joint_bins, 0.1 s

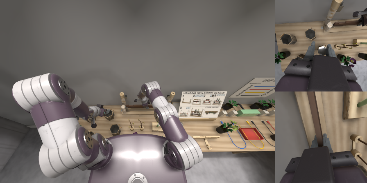R joints -20 81 -5 80 150 -33 -45, 492 -101 936, -1 -30 -95, -100 -1 2, 16. L joints 28 -5 48 129 -56 -24 15, 342 253 1152, 48 -13 -87, -25 -97 0, 40. Torso joints 934. Base. Head 0 52. Camera 18 2 1804, 62 0 -79, 0 -100 0

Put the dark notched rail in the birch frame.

128 130 128 126 128 128 128 0 128 128 128 128 128 128 128 108 128 128 128 128 128 128
